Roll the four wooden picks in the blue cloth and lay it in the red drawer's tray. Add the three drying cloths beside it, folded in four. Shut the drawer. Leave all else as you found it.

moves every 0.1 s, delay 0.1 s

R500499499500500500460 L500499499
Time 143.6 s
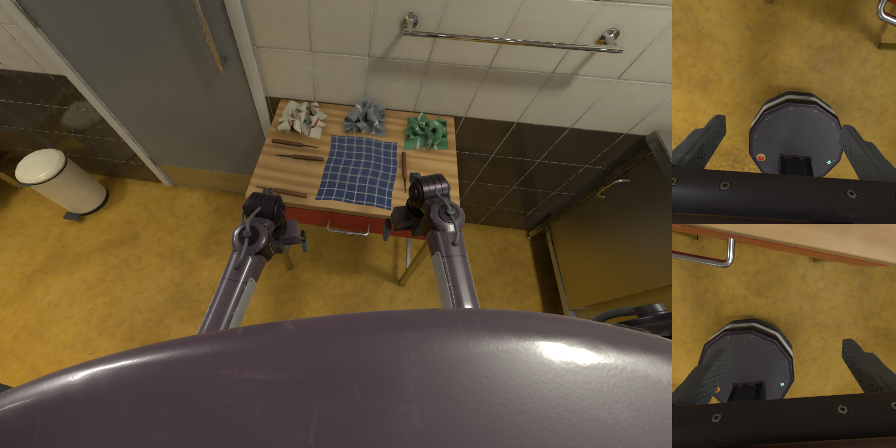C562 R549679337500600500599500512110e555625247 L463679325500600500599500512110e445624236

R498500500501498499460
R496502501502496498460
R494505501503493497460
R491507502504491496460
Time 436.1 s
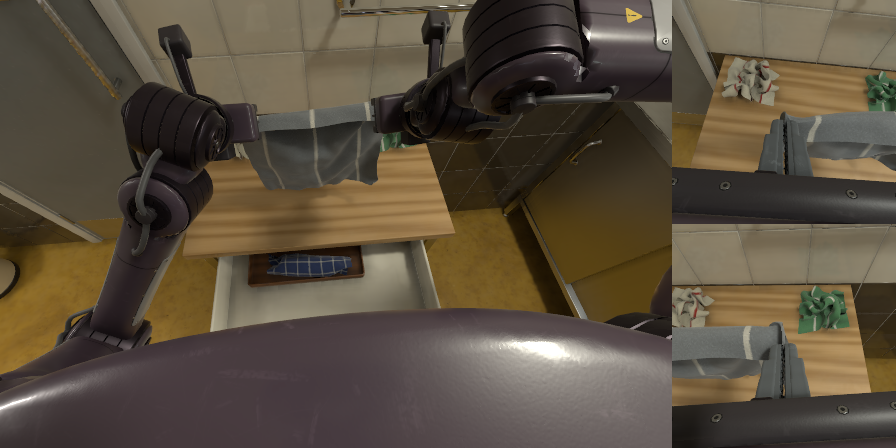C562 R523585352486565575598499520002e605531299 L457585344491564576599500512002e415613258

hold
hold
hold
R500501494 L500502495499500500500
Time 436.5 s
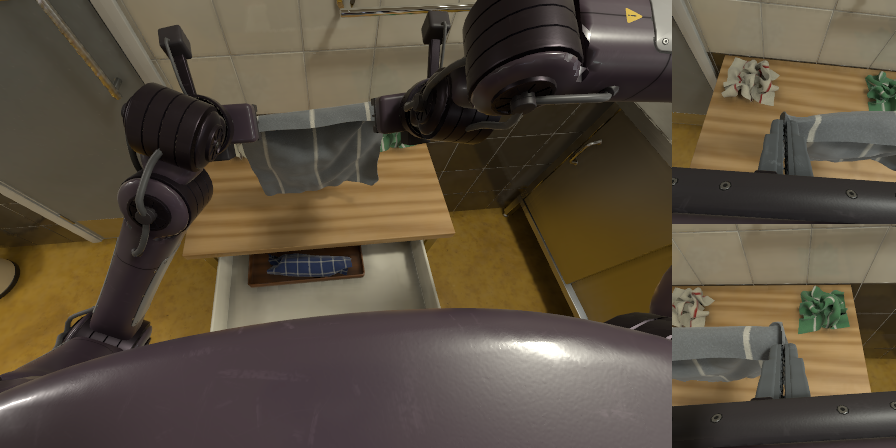C562 R523585352486565575598499520002e605531299 L457585344491564576599500512002e416613258

R500504489499500500500e499496499 L501505490
R501507485498500500500e499496499 L502507486498500500500
R501508484497500500500 L501509484497500500500
R501511484496500500500 L501512485496500500500
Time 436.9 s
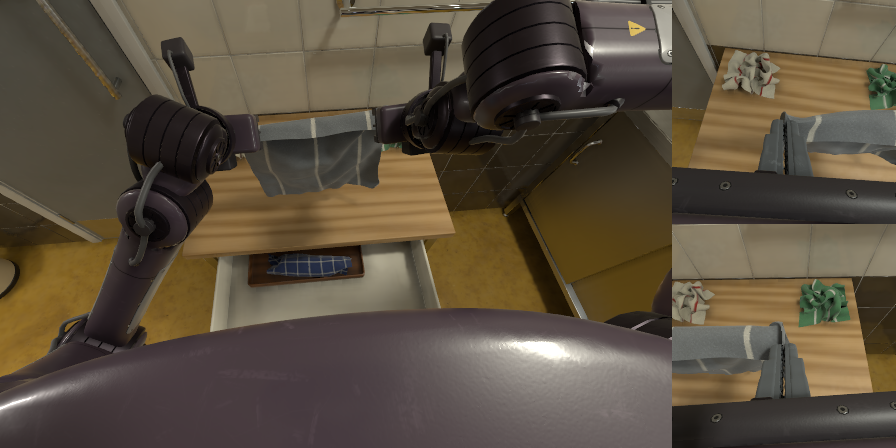C562 R524588347486567573598499520002e606530298 L457588339491567574599500512002e413614255

R501513485496499500500 L502513487496500499500
R501513488496499500500 L502513490495500499500
R501512492496500500500 L501513492495500500500
R500512496496500500500 L500513495496500500500
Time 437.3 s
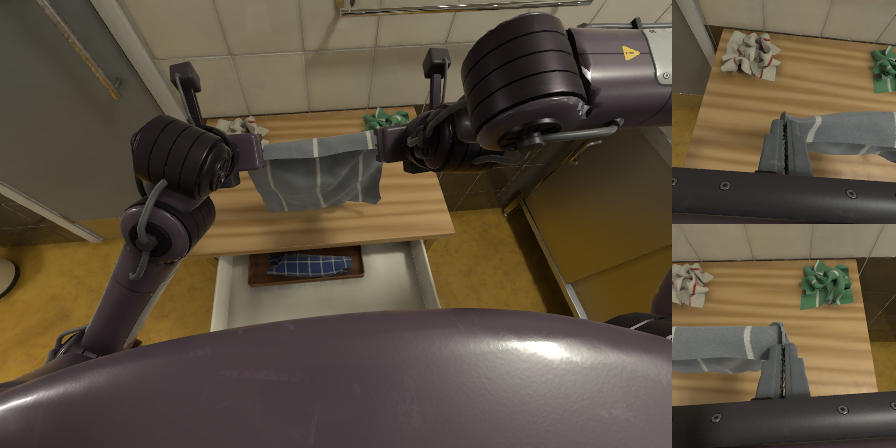C562 R524594342485571569598501521002e606532298 L458594335492572569599500512002e413615252

R499513500496499500500 L500513500496500499500
R499512505496500500500 L499512506496500499500
R499511510496500500500 L499512510497500500500
R498511515496500500500 L498512515497500500500
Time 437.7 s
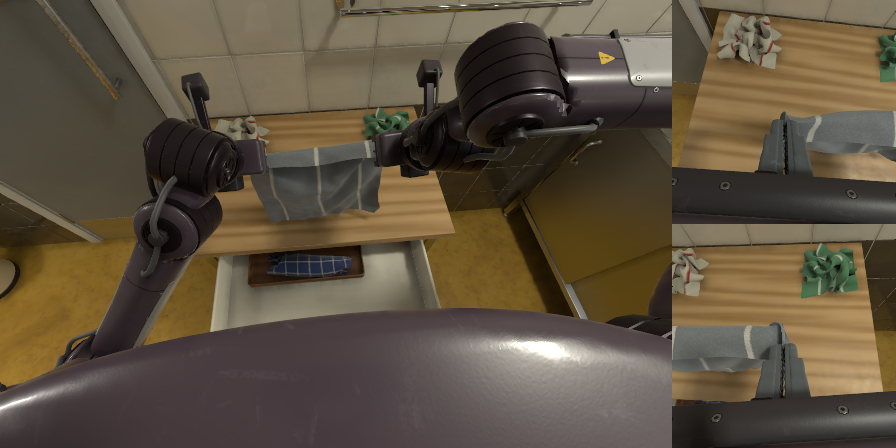C562 R524600345485575564598502521002e606535299 L458600337492576565599500512002e417617250

R498512518497500500500 L498512518497500499500
R498512518497500500500e497505504 L498512518497500500500
R498512517496500500500e495503505 L497512517497500500500
R497512517497500500500e494503506 L497512516497501500500
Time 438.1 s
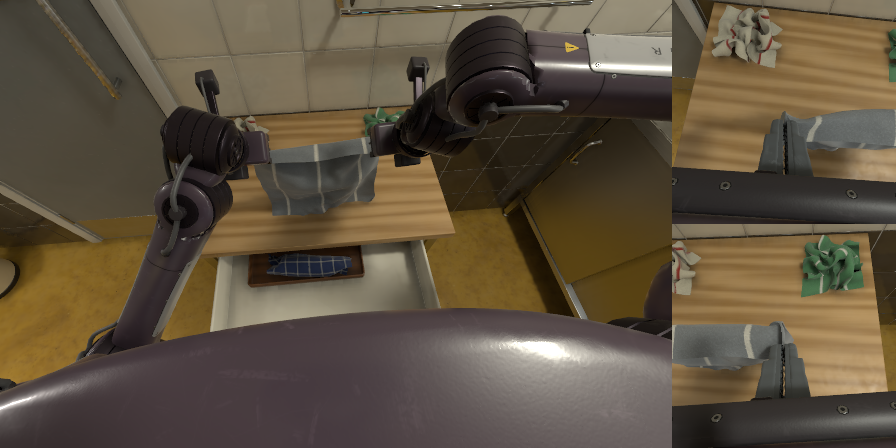C562 R523606353485579559598503521002e605537301 L457606346493579560599500512002e423618253

R498513516497500500500 L498513516497500499500
R498514515497500500500 L498514516497500499500
R498514515497500500500 L498515516497500500500
R498514516497500500500 L498515516497500500500
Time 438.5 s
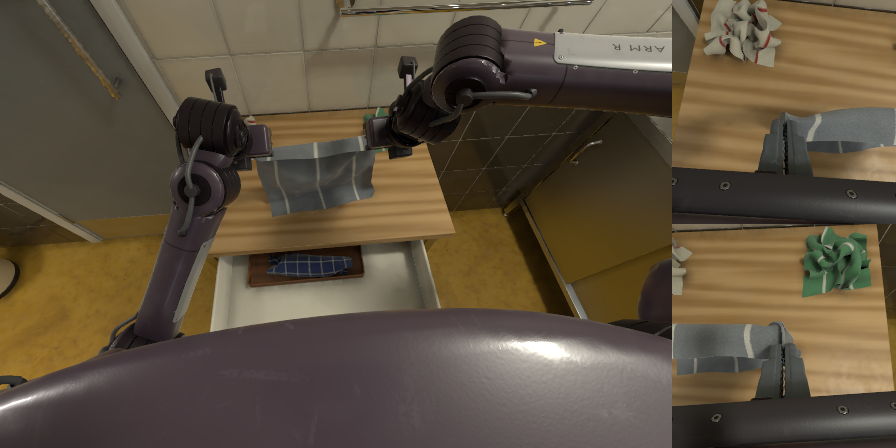C562 R522612361485582555598503521002e602539303 L456613354493583556599500511002e429619255

R498515516496500500500 L498515516497500500500
R498515516497500500500 L498515516497500500500
R498514516497500500500 L497514516497500499500
R498513515497500500500 L497514515497500499500
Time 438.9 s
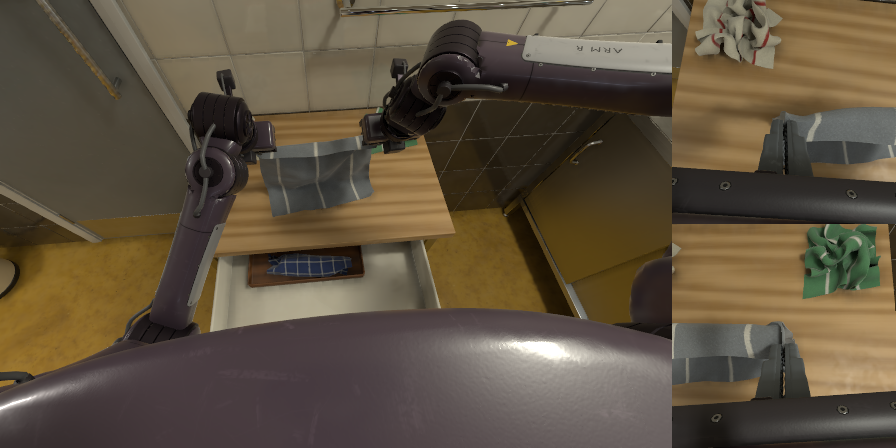C562 R521619369486585551598504520002e599542306 L455620361494586551599500511002e434619259

R498513514497500500500 L498513514497500500500
R498513515497500500500 L498513514497500500500
R498513515497500500500e486502509 L498513514497500500500
R498512515498501500500 L498513515498500500500
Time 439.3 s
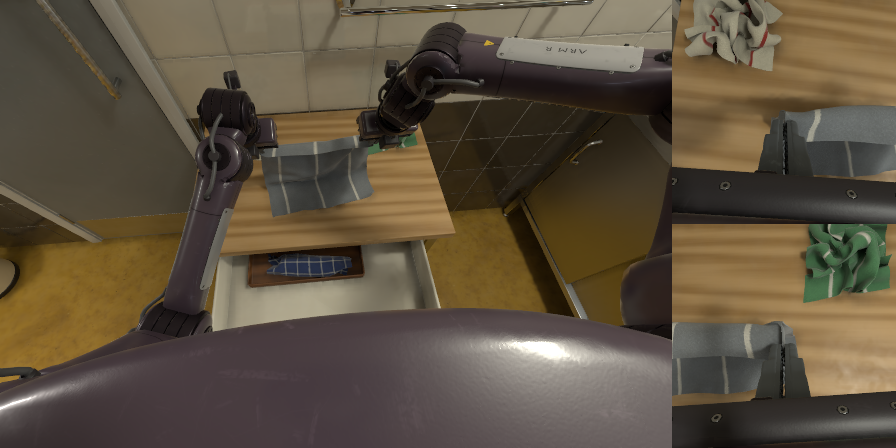C562 R521626376486588546598505520002e594544310 L454626368494588547599500511002e438617263

R498511514498501500500 L498512514498500500500
R498512513497500500500 L498512514497500499500
R498512513497500500500 L498511513497500499500
R498510512497500500500 L498510512498500500500
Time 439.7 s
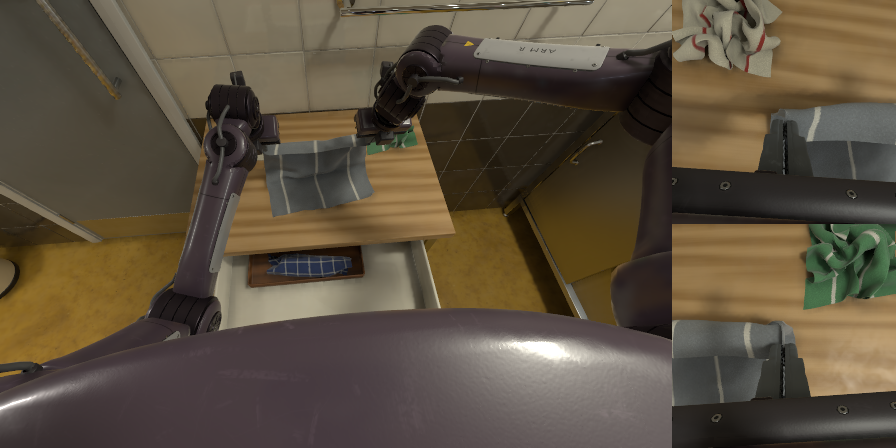C562 R520632383486590542598506519002e588547313 L453632375495590543599500512002e442615268

R498509511498500500500 L499509511498500500500
R499506508499500500500 L498507508
R499504505499500500500 L499504504499500500500
L500501501
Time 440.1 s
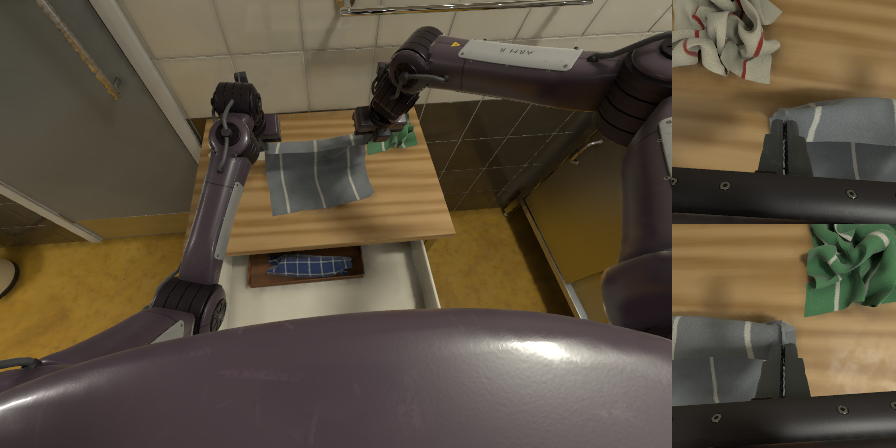C562 R519635387486591539598507519002e584548314 L453636379495591540599500512002e443613271

hold
L499499499
hold
hold
hold
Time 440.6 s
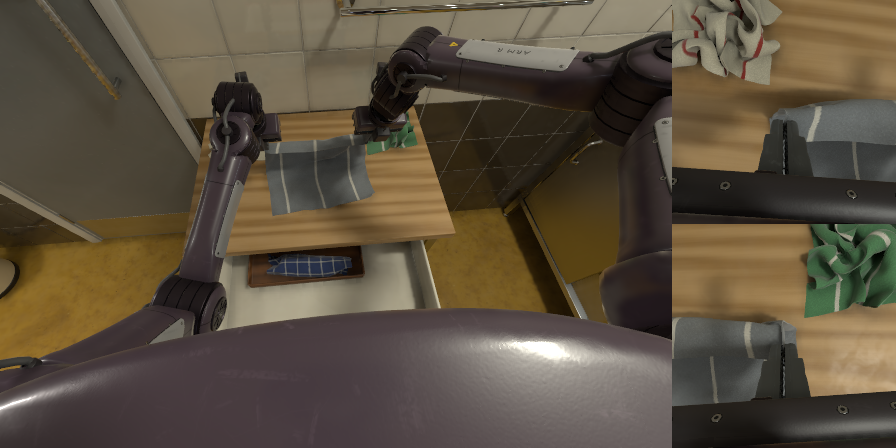C562 R519635387486591539598507519002e584548314 L453636379495591540599500512002e443613271

R498499503 L499499499500500499500
R496499508500499499500 L499499498500498499500
R495500511501498499500 L498500498500497499500
R495500513501498499500 L497499498501496498500
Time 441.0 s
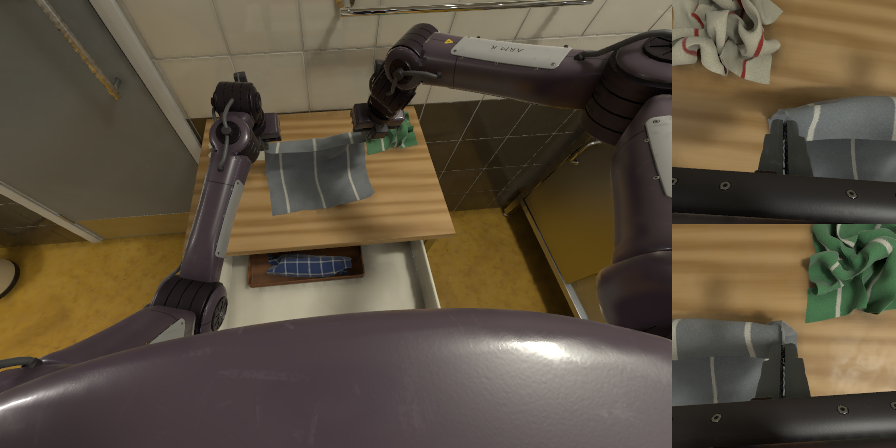C562 R518635391486591540598506521002e581549316 L452636379495592540599499514002e443613271

R495499512501498498500 L497499498501495497500
R495499509501497498500 L498499497500495498500
R497500504500498498500 L498500496500496498500
R499501499 L499500496
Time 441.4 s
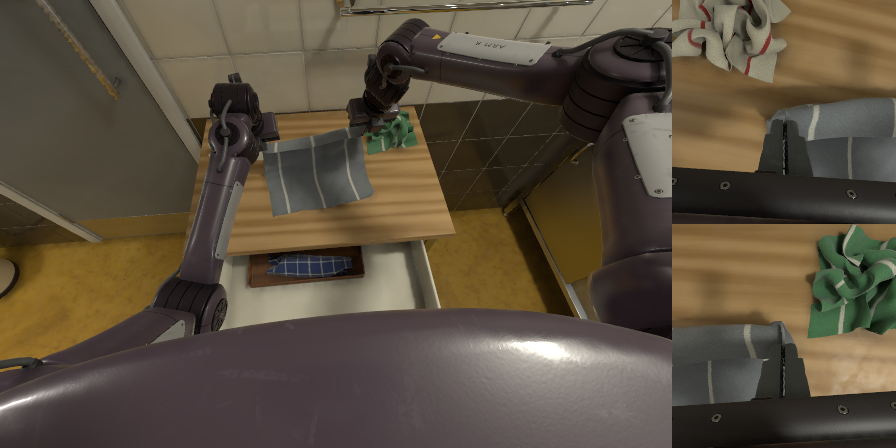C562 R516636395487591539597503524002e576549317 L452636379496591540598495521002e443613270

R502503494499499499500 L500503492499499499500
R503505489 L502505489
R503507486499500500500e504501499 L503507486499500500500
R503508485e504500499 L504509485499500500500
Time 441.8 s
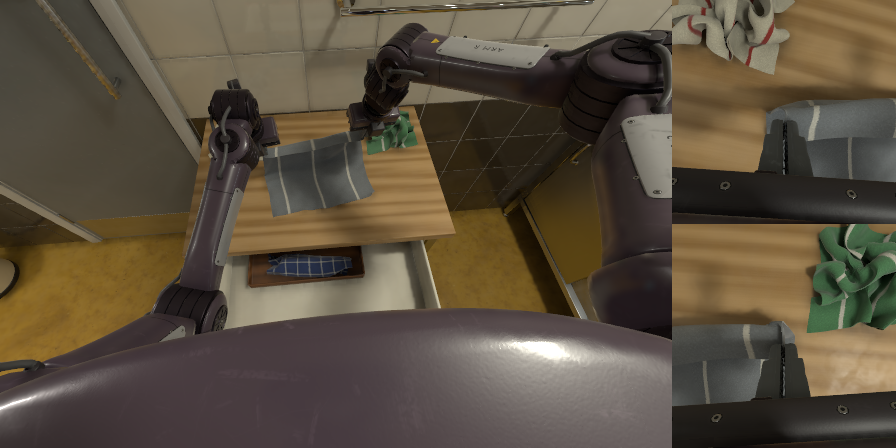C562 R517639391488592538597502525002e578550317 L452638375496592539597495522002e443615267

R503509484499500500500 L503510484498500500500
R504509484498500500500 L503510485
R503510486 L503509486499500500500
R503510486499500500500 L503511486
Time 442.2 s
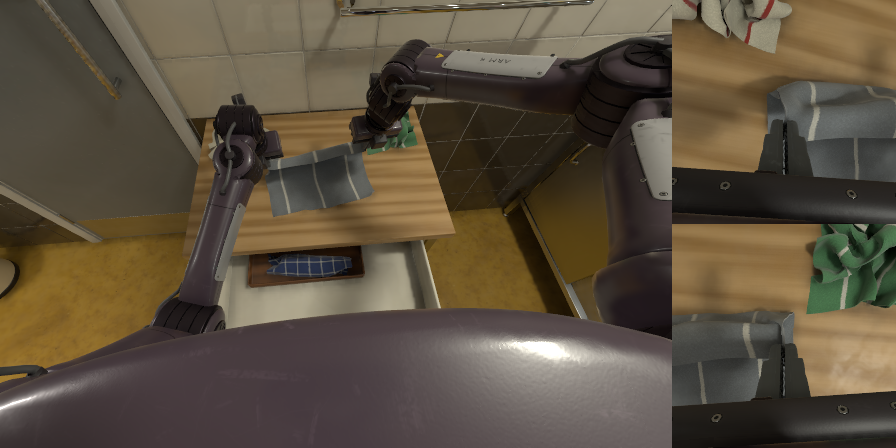C562 R519643385488592536597503525002e581551316 L454643368496593537597495522002e442618262

R503511486499500500500 L503511486499500499500
R502512486498499500500 L503511486498500499500
R503512486 L502512487
R503512487499500500500 L502512487499500500500
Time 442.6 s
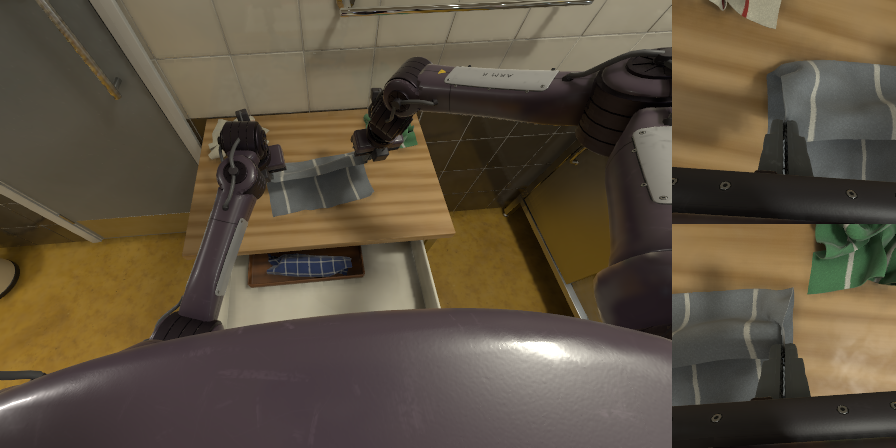C562 R520648380487593534597503526002e584553315 L456648363497594535597495522002e442620257

R503512487 L503511487499500500500
R502511488499500499500 L502511488498500500500
R502510489498500499500 L502511488
R502510489498500500500 L502511489498500500500
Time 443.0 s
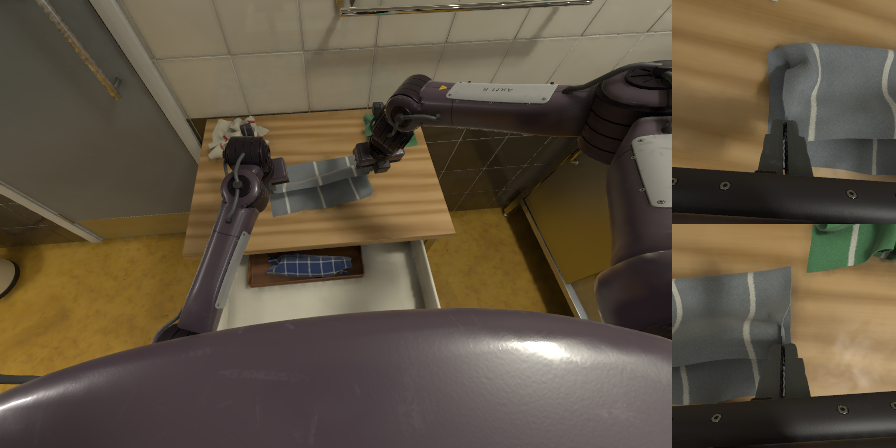C562 R521654375488594532597503526002e585556314 L457654358497594533597496522002e442621253

R502509489 L501510490
R502508491499500500500 L501508491499499500500
R501506493 L502505493
R500504495499500500500 L501504496499500500500
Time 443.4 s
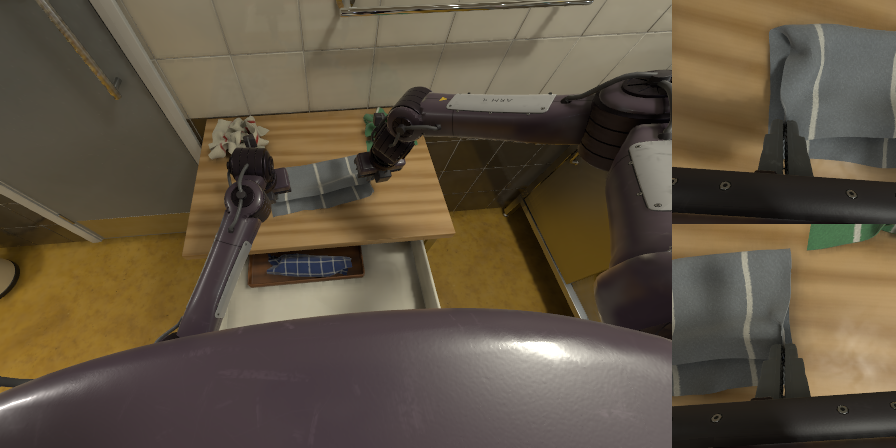C562 R522658371488594531597504526002e586558313 L458658354496595531597496523002e441622250

Re496498502 L500502497
hold
L500499499
hold
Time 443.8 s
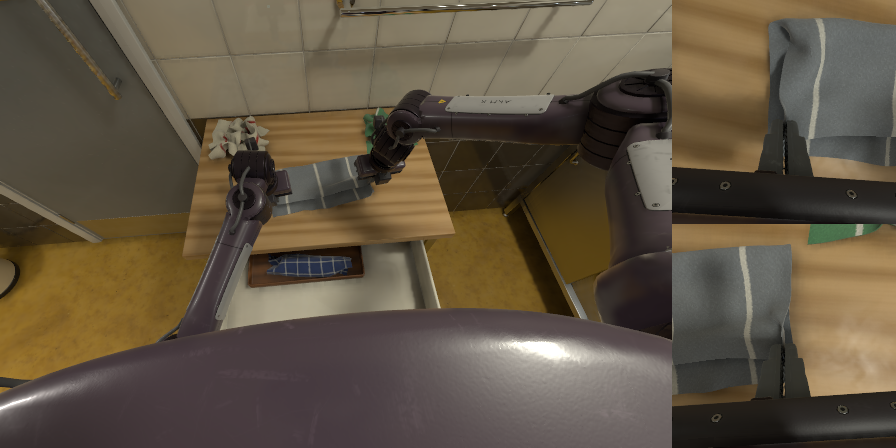C562 R522659371488595530597504525002e586557313 L458658354496595531597496523002e442622250

hold
R500497498 L500497498
R500495497 L500495497
R501492496 L500493497501500500500
R501490495501499500500 L500491496
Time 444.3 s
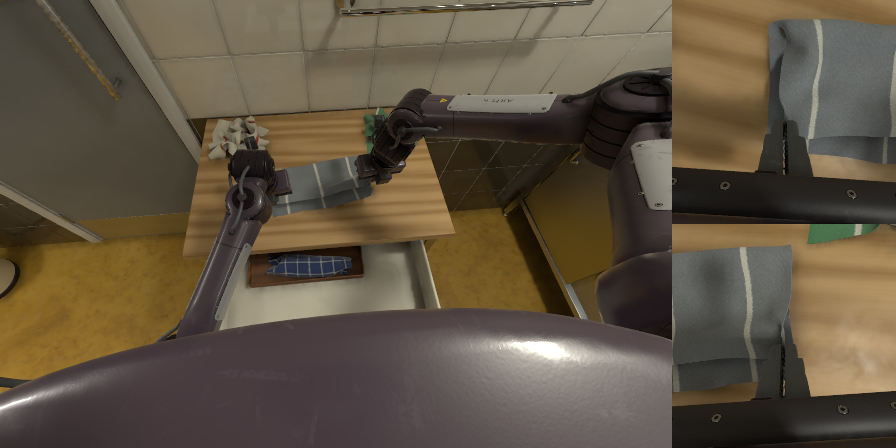C562 R523657370488595530597504526002e587556313 L458657353496595531597496523002e441622249

R501490496 L500490495501500500500
R501490496 L500490496
R500491496 L500492497
R500493496 L500493497
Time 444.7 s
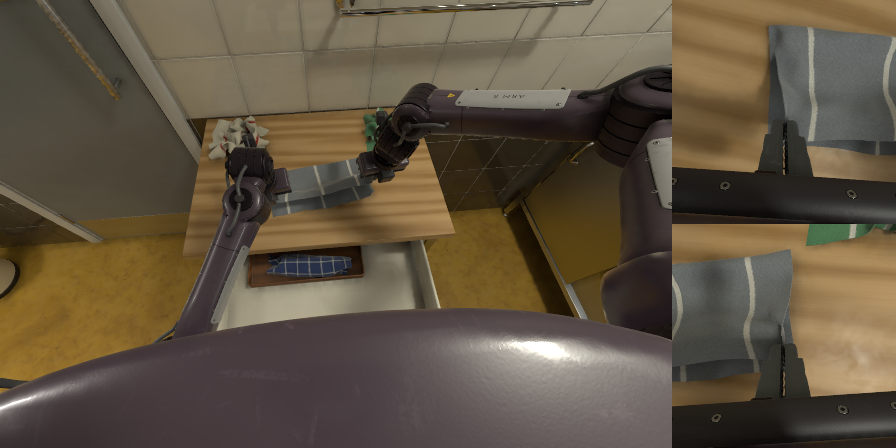C562 R523653369488594531596504526002e589554312 L459653352496595532597496522002e440622249

hold
R500498499
R500498499501500500500 L500499499
L500499499501500500500
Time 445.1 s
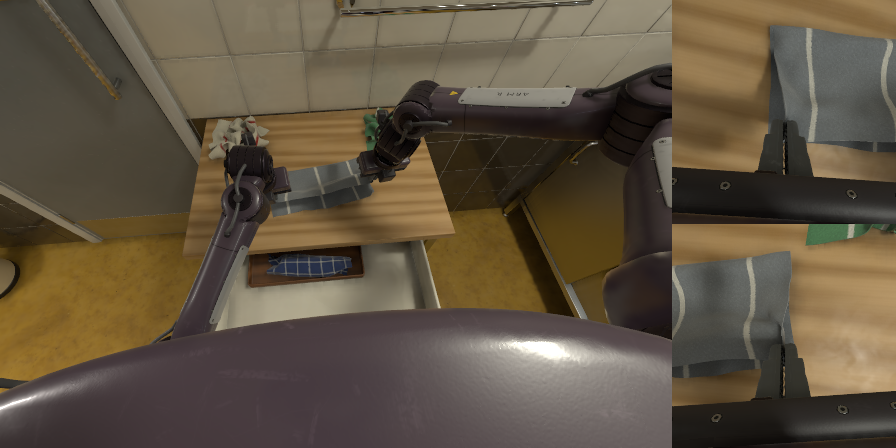C562 R523652368488594531596504526002e590554312 L459652352496595532597496523002e439622249

hold
hold
R499502498 L499502498
R500505498500500499500 L499505497
